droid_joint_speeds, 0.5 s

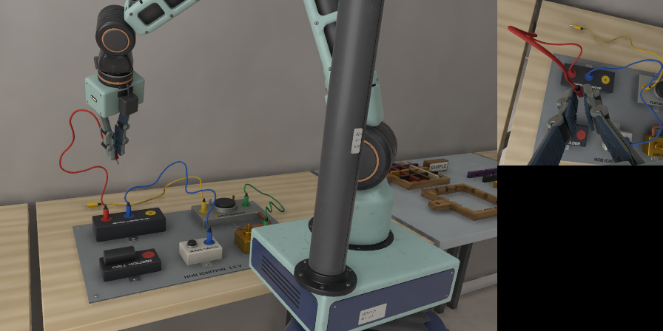R joints -39 16 15 109 -38 47 52, 425 337 250, 46 -4 -89, 38 -90 23, 11. Torso joints 403. Base. Camera -506 491 524, 84 -44 -31, -44 -89 6

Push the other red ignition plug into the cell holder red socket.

[-0.37, -0.13, 0.02, 0.91, -1.12, -0.37, 2.13, 1.00, 0.001, 0.000, 0.000, 0.000]
